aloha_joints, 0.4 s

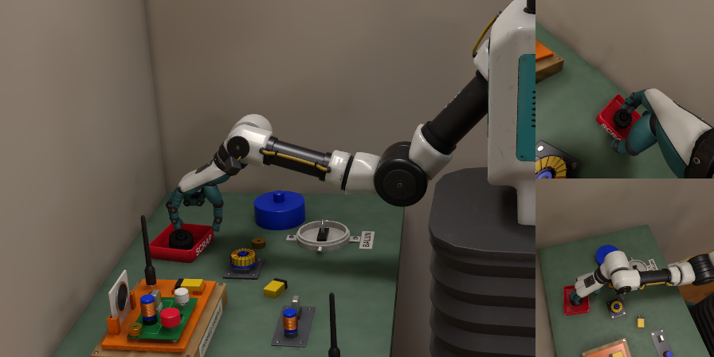R joints 34 4 71 9 -62 -8, 645 -248 70, 10 1 -99, 99 11 10, 61, tips 14 8 124, 24 85 126, 6 85 125, -10 41 66, -21 39 59. Torso joints 397. Base. Camera 66 1303 827, 24 -89 -38, -97 -24 -6
[0.600, 0.067, 1.246, 0.157, -1.090, -0.143, 0.64, 0.014, 0.008, 0.124, 0.024, 0.085, 0.126, 0.006, 0.085, 0.125, -0.010, 0.041, 0.066, -0.021, 0.039, 0.059, 0.397, 0.000, 0.000, 0.000]

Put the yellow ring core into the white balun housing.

[0.513, 0.110, 1.438, 0.391, -1.294, -0.429, 0.64, 0.015, 0.008, 0.124, 0.024, 0.085, 0.126, 0.006, 0.085, 0.125, -0.010, 0.041, 0.066, -0.021, 0.039, 0.060, 0.397, 0.000, 0.000, 0.000]
